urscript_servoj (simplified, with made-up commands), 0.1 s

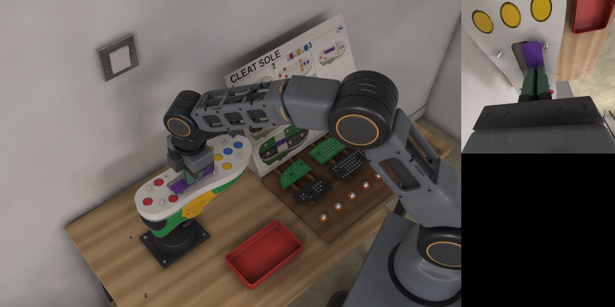R joints -10 35 82 0 62 -60, 577 94 225, 1 0 -100, -94 33 -1, 4. Torso joints 516. Camera 141 633 1118, 34 -54 -77, -85 -52 -1
servoj([-0.1804, 0.6096, 1.4396, -0.0018, 1.0853, -1.0528])
rq_move(245)
set_torso([0.516])

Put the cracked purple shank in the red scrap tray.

servoj([-0.1825, 0.5293, 1.4957, -0.0010, 1.1081, -1.0513])
rq_move(255)
